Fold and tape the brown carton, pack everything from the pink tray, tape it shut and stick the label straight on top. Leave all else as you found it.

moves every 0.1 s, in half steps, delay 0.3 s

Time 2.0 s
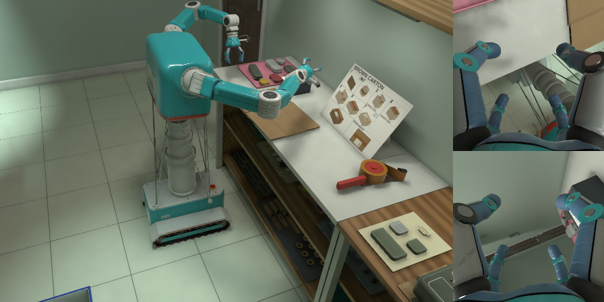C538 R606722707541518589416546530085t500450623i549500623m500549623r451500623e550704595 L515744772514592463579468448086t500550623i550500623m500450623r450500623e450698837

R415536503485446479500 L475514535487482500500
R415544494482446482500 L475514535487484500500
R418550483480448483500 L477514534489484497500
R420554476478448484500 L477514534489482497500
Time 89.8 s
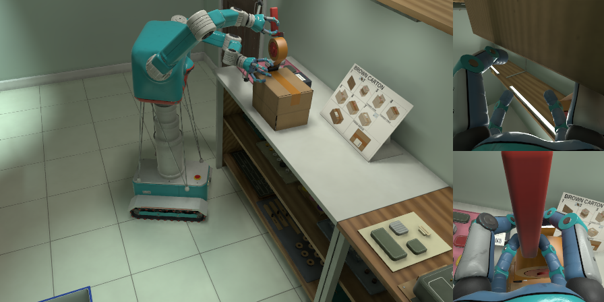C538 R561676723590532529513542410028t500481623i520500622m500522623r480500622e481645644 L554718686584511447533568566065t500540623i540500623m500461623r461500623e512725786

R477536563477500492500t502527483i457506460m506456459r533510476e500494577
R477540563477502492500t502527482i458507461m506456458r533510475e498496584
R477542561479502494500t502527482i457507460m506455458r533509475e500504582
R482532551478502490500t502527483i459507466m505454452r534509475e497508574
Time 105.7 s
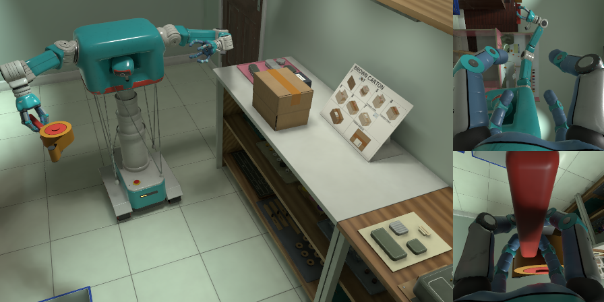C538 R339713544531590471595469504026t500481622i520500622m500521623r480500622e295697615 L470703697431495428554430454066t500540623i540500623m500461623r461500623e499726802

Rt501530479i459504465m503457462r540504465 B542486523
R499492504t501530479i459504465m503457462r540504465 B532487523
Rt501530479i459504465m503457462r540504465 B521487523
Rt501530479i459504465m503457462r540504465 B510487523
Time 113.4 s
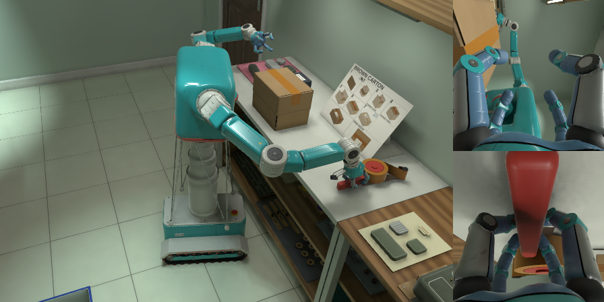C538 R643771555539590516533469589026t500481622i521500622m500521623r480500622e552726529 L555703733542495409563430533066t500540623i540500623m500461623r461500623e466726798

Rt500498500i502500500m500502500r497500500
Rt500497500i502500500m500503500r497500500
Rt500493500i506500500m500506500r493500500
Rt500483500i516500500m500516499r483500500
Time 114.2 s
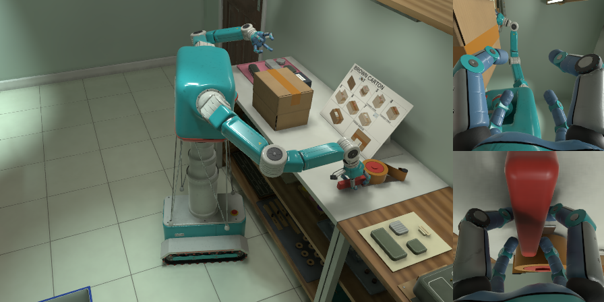C538 R643771554540590516533470590058t500464623i536500623m500535623r465500623e551726529 L555703733542495409563430533066t500540623i540500623m500461623r461500623e466726798

hold
hold
hold
R498486501
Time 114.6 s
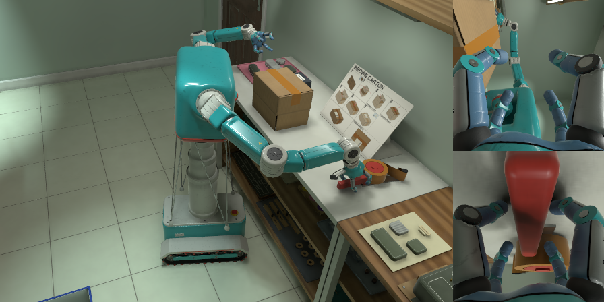C538 R643771554540590516533470590067t500460623i540500623m500540623r460500623e552726529 L555703733542495409563430533066t500540623i540500623m500461623r461500623e466726798

R496460499
R493432498
R493412498
R496412499
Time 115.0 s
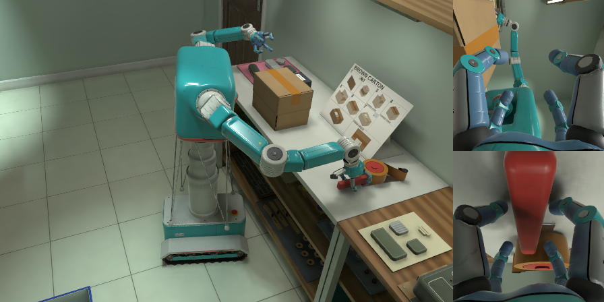C538 R643767554540590516533470590066t500460623i540500623m500540623r460500623e551725528 L555703733542495409563430533066t500540623i540500623m500461623r461500623e466726798

R498432501
R498458501
R498480501
hold
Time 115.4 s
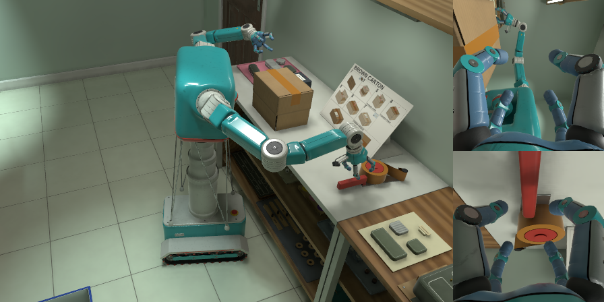C538 R642751554540590516533470590067t500460623i540500623m500540623r460500623e552717527 L555703733542495409563430533066t500540623i540500623m500461623r461500623e466726798

hold
hold
hold
hold
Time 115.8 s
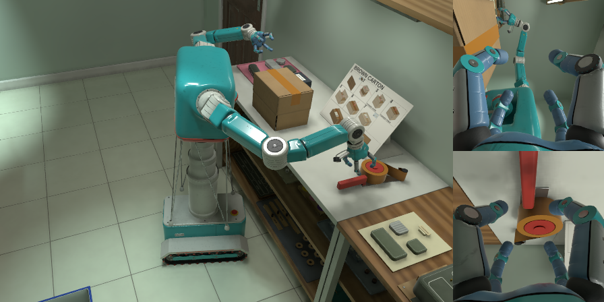C538 R642748554540590516533470590067t500460623i540500623m500540623r460500623e553716528 L555703733542495409563430533066t500540623i540500623m500461623r461500623e466726798

R499498498
hold
hold
R498498501
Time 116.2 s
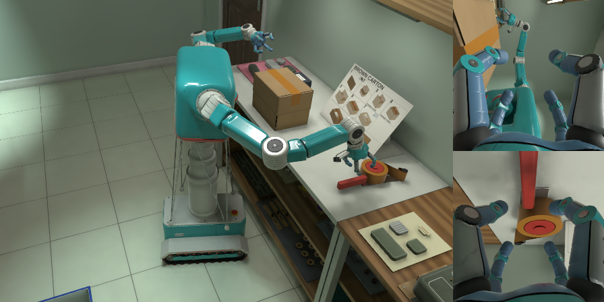C538 R642748554540590516533470590067t500460623i540500623m500540623r460500623e552716528 L555703733542495409563430533066t500540623i540500623m500461623r461500623e466726798

hold
hold
Re498476494
Re495460491
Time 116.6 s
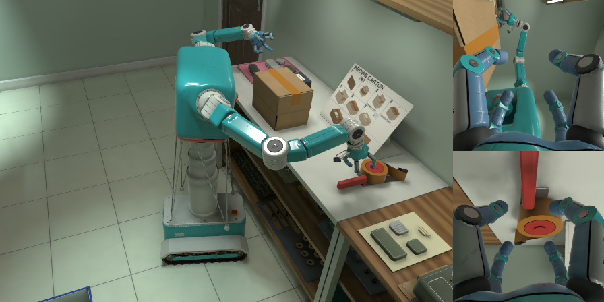C538 R642749554540590516533470590067t500460623i540500623m500540623r460500623e552716528 L555703733542495409563430533066t500540623i540500623m500461623r461500623e466726798

Re493460492
Re496464495
Re497466497
Re495464497
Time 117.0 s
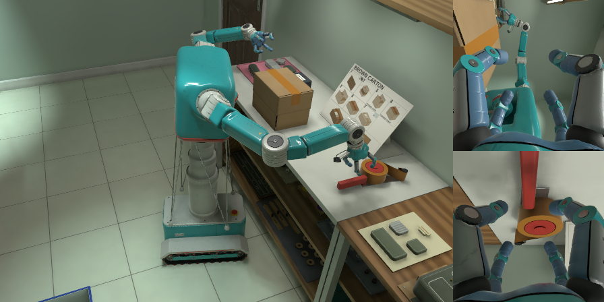C538 R642749554540590516533470590067t500460623i540500623m500540623r460500623e552710526 L555703733542495409563430533066t500540623i540500623m500461623r461500623e466726798

Re498466499
Re499466502 Le500502500
Re499466504 Le502502499
Re499468504
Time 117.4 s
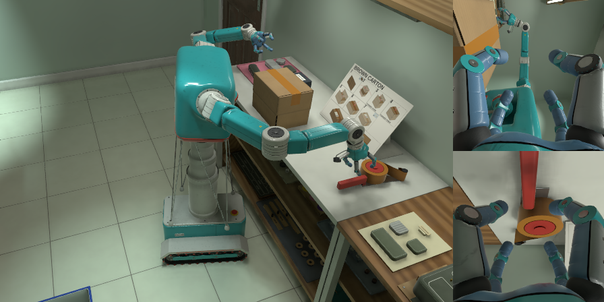C538 R642749554540590516533470590067t500460623i540500623m500540623r460500623e551702526 L555703733542495409563430533066t500540623i540500623m500461623r461500623e466726798

hold
hold
hold
hold
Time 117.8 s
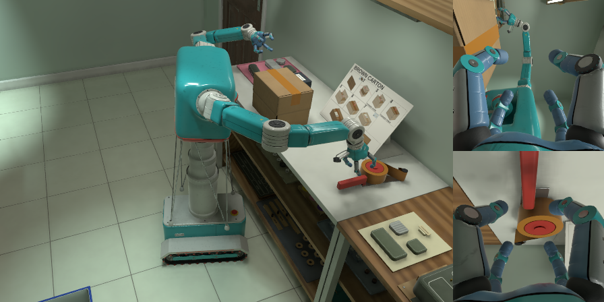C538 R642749554540590516533470590067t500460623i540500623m500540623r460500623e551696526 L555703733542495409563430533066t500540623i540500623m500461623r461500623e466726798

R496494501500482500500 L498504501
R493490504502464499500 L498512499
R487488506504452499500 L497518497
R485486511503444497500 L498522499
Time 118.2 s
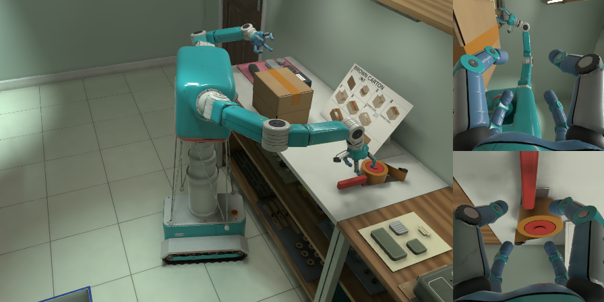C538 R642748555538590519524470592067t500460623i540500623m500540623r460500623e551696526 L555704733542495409563430533066t500540623i540500623m500461623r461500623e466726798

R481490520505442494500 L498524499
R480494531507440494500 L499522498
R476498539508440493500 L499522498
R475498543510440491500 L499524498
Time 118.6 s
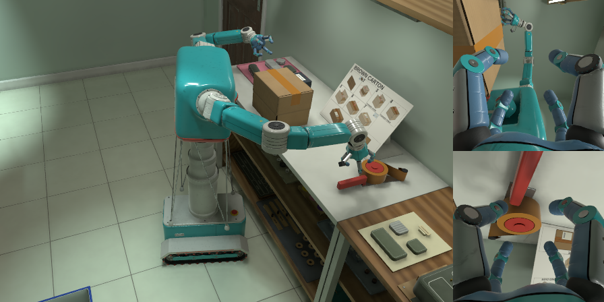C538 R639746558531589534490467594067t500460623i540500623m500540623r460500623e551698526 L555708733542495409563430533066t500540623i540500623m500461623r461500623e465729797

R472498546513442488500 L498524499
R469496549514444485500 L498522499
R468498552516444485500 L497522497500502500500
R466496554518444482500 L498522499
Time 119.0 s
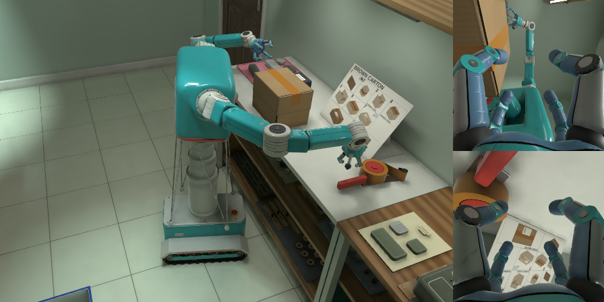C538 R633746567517584552448463577067t500460623i540500623m500540623r460500623e552702527 L555714733542494409563429533066t500540623i540500623m500461623r461500623e464732796

R464496555521446479500 L498524499
R462496555523448478500 L498522499
R464494559525450478500 L498522499
R464494561527452477500 L499522498
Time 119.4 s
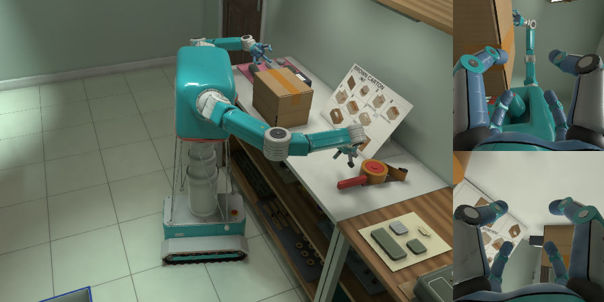C538 R624746581502573569414465539067t500460623i540500623m500540623r460500623e553707527 L555720732541494409563430533066t500540623i540500623m500461623r461500623e463735795

R460494562528454475500 L498524499
R460494562529456472500 L497522497
R459492565533458471500 L497522497
R460492567537462470500 L499522498
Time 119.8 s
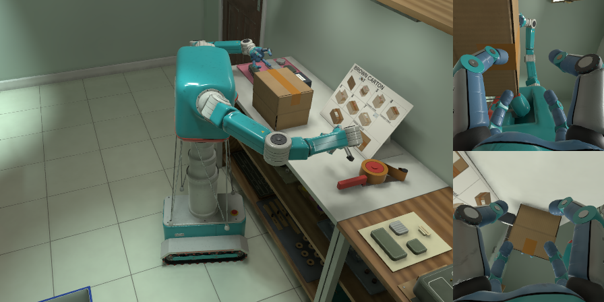C538 R617745593488561579403476504067t500460623i540500623m500540623r460500623e554714529 L555725732541494409563429533066t500540623i540500623m500461623r461500623e463738794

R460492567537466470500 L498522499e501502498
R460492568539466469500 L498524499e499502498
R461492570541470469500 L498524499e496510495
R462494574545474468500 L498522499e500512494
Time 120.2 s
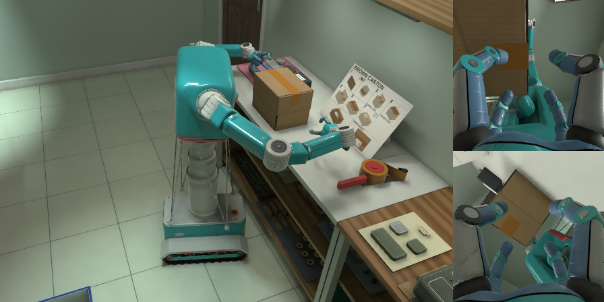C538 R608743607476543587404502472067t500460623i540500623m500540623r460500623e555723531 L555730731541494409563430533066t500540623i540500623m500461623r461500623e462740793

R463496578546478465500 L498522499502502499500e500514494
R464498582546482465500 L498522499e500514494
R463504593546488465500 L499522498e498512494
R464508596546490467500 L498522499
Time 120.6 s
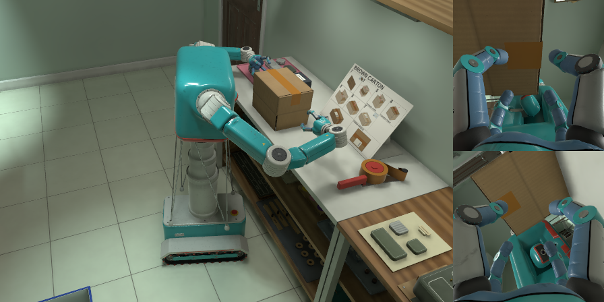C538 R599741626464518592418541460067t500460623i540500623m500540623r460500623e556735538 L555737731540495409563429532066t500540623i540500623m500461623r461500623e462742792

R473506577538494474500 L498518499
R483506553526496482500 L498512499
R490502528514498490500
hold
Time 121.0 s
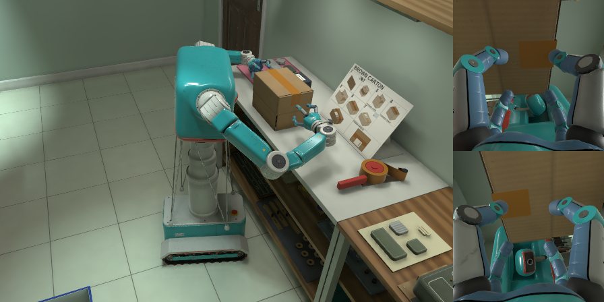C538 R592743644460498592432568472067t500460623i540500623m500540623r460500623e556749550 L554741731540495409563429532066t500540623i540500623m500461623r461500623e461745791

hold
hold
R495498510 L505498488
R492498521 L512498478
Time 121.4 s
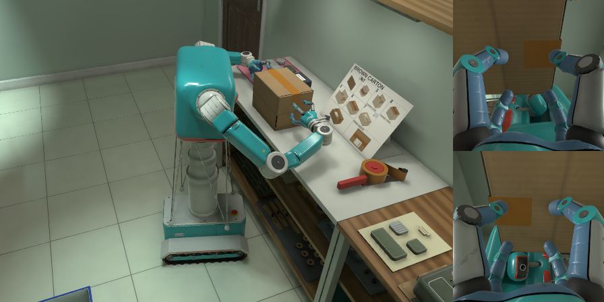C538 R591743646460496591434571475067t500460623i540500623m500540623r460500623e556752553 L554742731540495409563429532066t500540623i540500623m500461623r461500623e461745790

R490498530 L517498468
R490498535 L518496463
R490498528 L514496469500498500500
R493498519 L508498479
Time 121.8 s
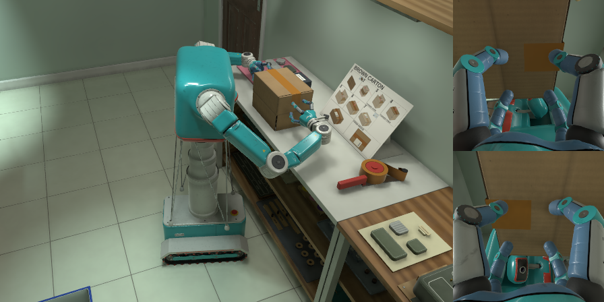C538 R590743651460496591434571474067t500460623i540500623m500540623r460500623e556752555 L557742725540495409563429532066t500540623i540500623m500461623r461500623e465746791

R495498510500498500500 L503498489
L501498498
hold
Lm500499501
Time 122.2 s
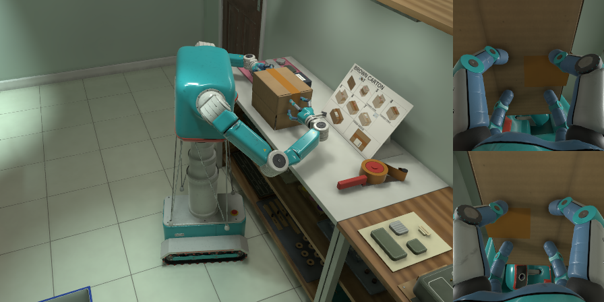C538 R589743655459496591434571474067t500460623i540500623m500540623r460500623e557753558 L559742721541495409563429532066t500540623i540500623m500461623r461500623e468747791

R496496501
R495496504 L501498496
R495498506
L501498496
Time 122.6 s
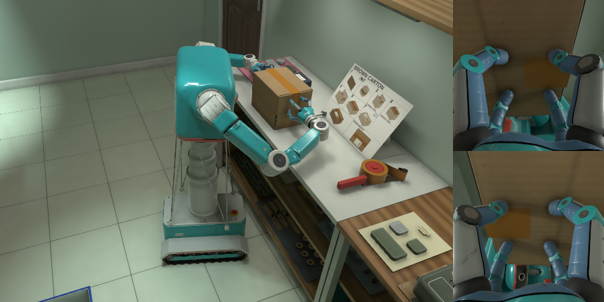C538 R589743655459496591435571474067t500460623i540500623m500540623r460500623e557753558 L559742721541495409563429532066t500540623i540500623m500461623r461500623e468747791

R493496506501500502500i499500501 L503496495m500498501
R495488506498500507500 L503488495497500505500
R496478507495498512500 L505478496493500511500
R498466507495498518500 L505466496490498516500
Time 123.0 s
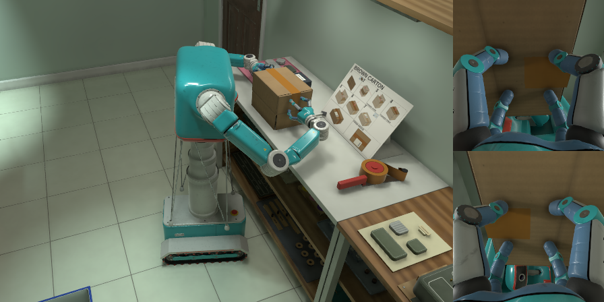C538 R589743655460496592434571474067t500460623i540500623m500540623r460500623e557753557 L559742721540495409563429531066t500540623i540500623m500461623r461500623e468747791

R498458507493500525500 L508460498488498522500
R498462507488500531500 L510462497485500527500
R500470508487500533500i499500501 L510468497485500532500
R500476508488500535500 L510476499483498534500
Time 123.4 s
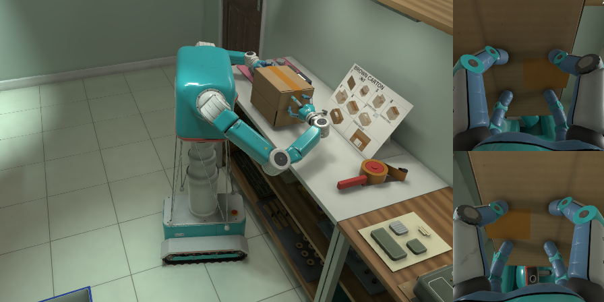C538 R590736655461496592424558470066t500460623i540500623m500540623r460500623e559749556 L561735722540496409574442535067t500540623i540500623m500459623r461500623e470742794

R500480508488500537500m500500501 L510482497483498534500
R500484508486500536500 L510486497483498534500m500501502
R500488508486500536500 L510490497483498534500
R500490508488500537500m500501501 L510492497483500534500
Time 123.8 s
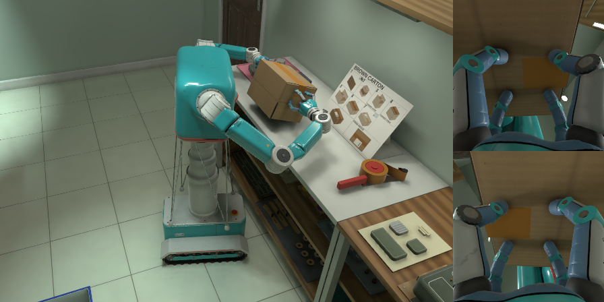C538 R591733656463497593413536466066t500460623i540500623m500539623r460500623e561744555 L562731722541496409585464540067t500540623i540500623m500459623r461500623e473735797

R498494507488502537500i497500500m500502501 L510494497483498534500
R498494507488502535500 L510496497485498534500
R498494507488502535500m500503501 L509498495485498534500m500500501
R498496509486502538500i497500500 L510498497483498534500
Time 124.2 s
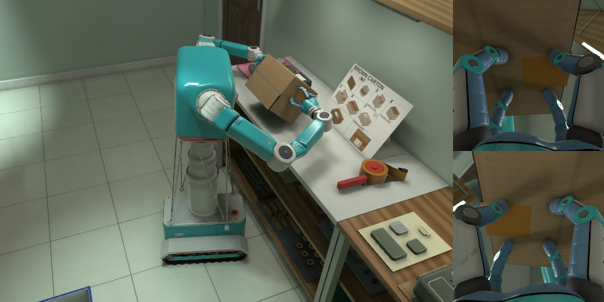C538 R593732656464498593407508464065t500460623i541500624m500538623r460500623e563741553 L564730723541497409591492541066t500540623i540500623m500460624r461500623e475729798

R498498509486502538500 L508498498484498536500
R498500507488504537500i497500500m500504501 L505500496484496536500
R497502505488506537500 L505504494483494534500m500498500
R497504505488508537500i497500500m500505501 L505506494485494534500
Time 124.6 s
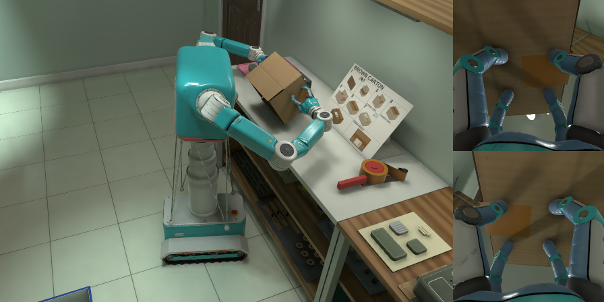C538 R594732656465499594408479466065t500460623i541500623m500538623r460500623e564738552 L566731723541497409589521540065t500540623i540500623m500461623r461500623e477725799

R497508505488508537500 L505508494485494534500
R495514504488508537500i497500500 L503514495483494534500m500497501
R493520504488508535500m500505501 L500520494484494536500m500496502
R495524504488508535500 L500524494486494536500
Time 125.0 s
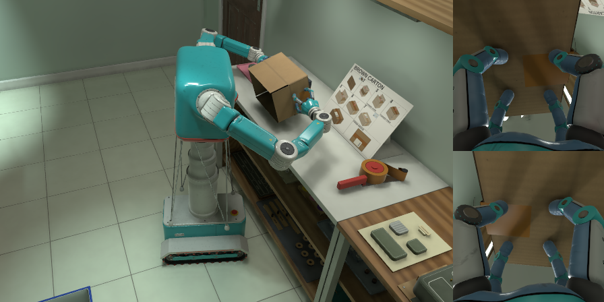C538 R594734656470499595416452473065t500460623i540500623m500539623r460500623e563736550 L567733723544498410579547538065t500540623i540500623m500462622r461500623e478722800

R495522504488508535500 L502522493486494536500
R493510504486508536500 L502510493486492536500
R491496505486508536500m500505502 L500498494488492535500m500495502
R490496503486508536500i499500500 L498496492488494537500i500500501
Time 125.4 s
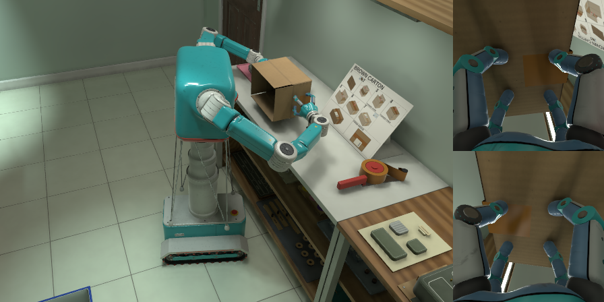C538 R595740655475501597431430483066t500460623i539500623m500539623r460500623e562735547 L568738723547500412563571533065t500540623i540500623m500462623r461500623e478721800

R490502503483508534500m500506502 L498502492488494537500
R493506504483508534500 L498506492488494537500m500494502
R490510503483508534500 L498508492488494537500m500493501
R489512503483508534500i501500500 L498512492490494536500
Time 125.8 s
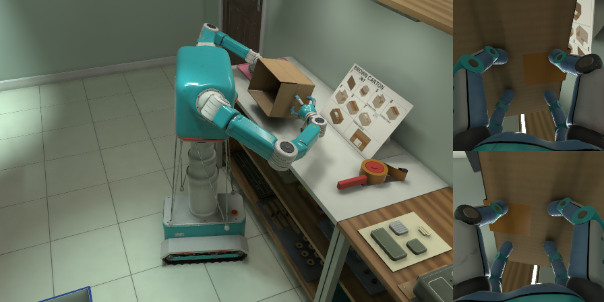C538 R594740654479505598452413494065t500460623i538500623m500539623r460500623e562730544 L568739724550505414540587528064t500540623i540500623m500462623r461500623e478715801

R489514503483506534500 L497514490490496536500m500493501
R489516503481506535500i502500500m500507501 L495514491490496536500m500493501
R488516502481506535500 L495514491490496536500m500492501
R488514502481506533500 L495514491491496538500
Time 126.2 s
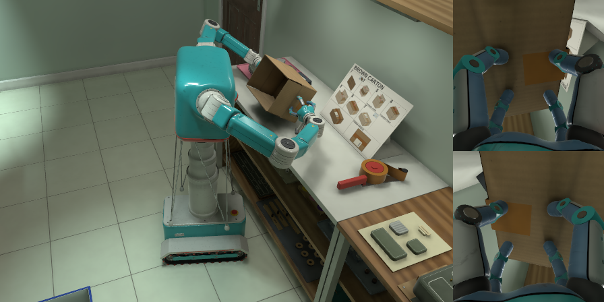C538 R593744653482511598476403507066t500460623i538500623m500539623r460500623e562726542 L567743723551511415514597521065t500540623i540500623m500462623r461500623e480710801

R488514502481504533500i503500500 L495514491491496538500m500492501
R486514502481504535500i503500501 L495514491491496538500i501500500
R486516502481504535500 L495514491493498538500m500492501
R486518502481504533500i503500501m500507502 L493514490493498538500
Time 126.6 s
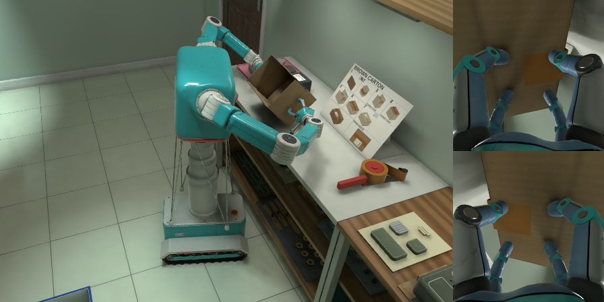C538 R592749652482520596505403522066t500460623i539500623m500540623r460500623e563720541 L566748723548520415482598512066t500540623i539500623m500461623r461500623e483706801

R489518503481502533500 L493518490493498538500i502500500
R487524504481502535500 L493524492493500538500
R486530502481502535500 L493530492493500538500i503500500
R486532502481502535500i504500500 L493532490493500538500
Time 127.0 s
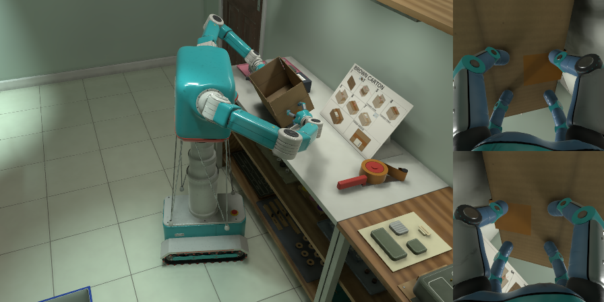C538 R590754651478528594530411533066t500460623i539500623m500540623r460500623e565715542 L565753722543527414455589506066t500540623i538500623m500461623r461500623e486704801

R486532502483500532500 L492532488492502536500
R489528503487500527500m500505500 L495528489492502530500m500492501
R491522505489500520500 L497520490494502523500
R491514505492498515500i501500501m500504500 L497512490496502516500
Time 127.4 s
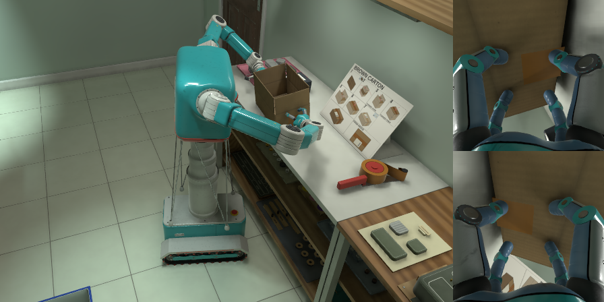C538 R588761650473532591552426542068t500460623i541500623m500541624r460500623e567713545 L563760722535532412433575500066t500540623i540500623m500461623r461500623e490706800

R491510505495498510500 L497510490497502509500
R493510506m500500501 L500510492m500495502
R494510508m500498501 L500508492501502504500i499500500m500497502
R494506508i499500500m500497501 L500504492m500499502
